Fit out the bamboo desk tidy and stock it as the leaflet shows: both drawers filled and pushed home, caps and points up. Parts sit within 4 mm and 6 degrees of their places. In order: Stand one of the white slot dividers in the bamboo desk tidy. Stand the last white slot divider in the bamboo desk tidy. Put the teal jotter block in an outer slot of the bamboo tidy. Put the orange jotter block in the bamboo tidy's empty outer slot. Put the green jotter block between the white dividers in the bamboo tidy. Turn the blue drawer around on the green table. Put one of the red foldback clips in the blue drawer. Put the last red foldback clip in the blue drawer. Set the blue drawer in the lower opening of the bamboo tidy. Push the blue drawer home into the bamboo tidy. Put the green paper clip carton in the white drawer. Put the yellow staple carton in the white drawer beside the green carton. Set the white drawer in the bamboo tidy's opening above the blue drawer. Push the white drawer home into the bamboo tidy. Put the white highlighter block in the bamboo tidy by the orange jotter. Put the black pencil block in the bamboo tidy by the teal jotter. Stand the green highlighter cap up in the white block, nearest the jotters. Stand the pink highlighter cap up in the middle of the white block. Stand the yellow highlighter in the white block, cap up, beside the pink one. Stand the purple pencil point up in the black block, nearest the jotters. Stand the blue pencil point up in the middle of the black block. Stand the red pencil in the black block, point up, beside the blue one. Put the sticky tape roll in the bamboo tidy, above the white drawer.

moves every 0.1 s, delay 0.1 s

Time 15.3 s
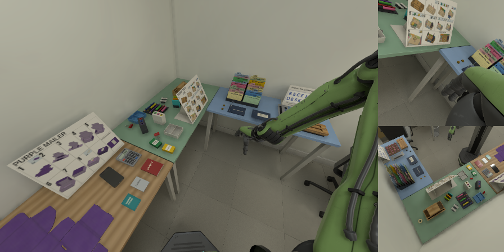C545 R563628351500600500494500600096t515488623i521606624m504606625r487607622e583514300 E497545

hold
R500497500
R500490500e500491500
R500482500e499482501
R500475500e501477498
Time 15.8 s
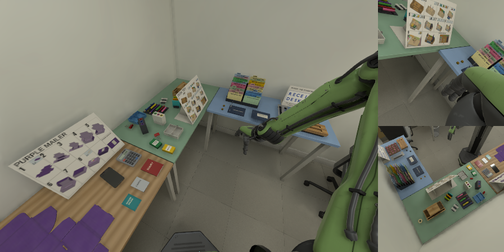C545 R563628351500600500494500600096t515488623i521606624m504606625r487607622e583516299 E497545

R499473499e503476496
R499474499e503476497
R500478500e500478500
R500484500e497482504
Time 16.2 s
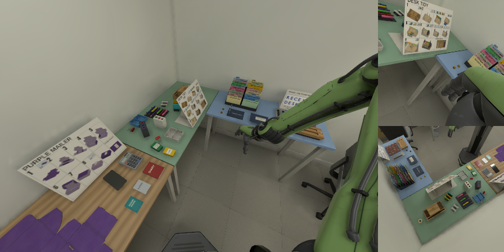C545 R563627351499600501494499600096t515488623i521606624m504606625r487607622e584515299 E497545

R500493500
hold
hold
Rm500499500
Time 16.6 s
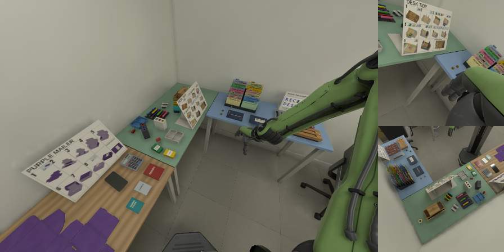C545 R564628351500600500494500600096t515488623i521606624m504606625r487607622e583514300 E497545

Ri498500500m500485500r500492501
Ri496500500m500453485r500462496
Ri495500500m501445465r502437471
Rm502457453r502446450
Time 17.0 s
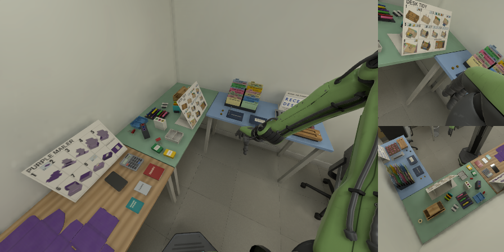C545 R563628351500600500494500600087t515488623i518605624m504574619r487582621e583514300 E497545

Ri498500500m502481463r503471453
Rr501495472
hold
Rr500501495
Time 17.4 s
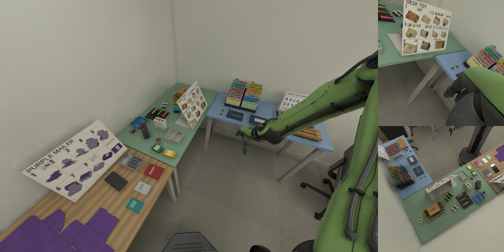C545 R563628351500600500494500600072t515488623i516605624m506543575r490540569e583514300 E497545

B502500498
B507500491
B515500480
B523499470
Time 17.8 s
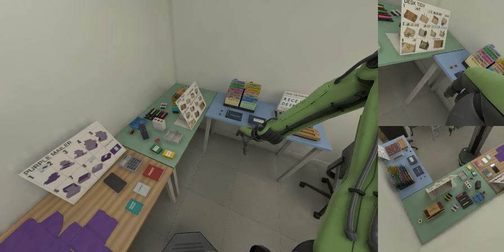C545 R564628351500600500494500600072t515488623i516605624m506543574r490540566e583514300 E497545

R501502502 B530499461
B536498453
B543498445
R501500500 B548497439
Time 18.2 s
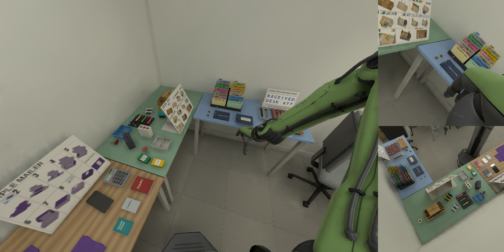C545 R564628351500600500494500600072t515488623i516605624m506543574r490540566e582514299 E497545

B552497433
B556496428
B559496424
B561496422
